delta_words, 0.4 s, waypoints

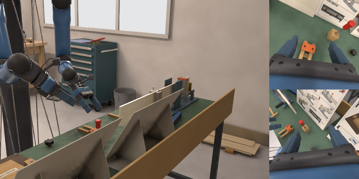R -236 347 1040, 69 64 33, 43 0 -90, 80. L -188 501 1351, 62 65 -43, -43 -18 -89, 88. Base. Camera 634, 1 28 96, 100 -3 0

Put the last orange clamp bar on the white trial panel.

R right 0 L left 3 down 60 near 6 tipaway 8 cw 7 tipright 7 B500500500
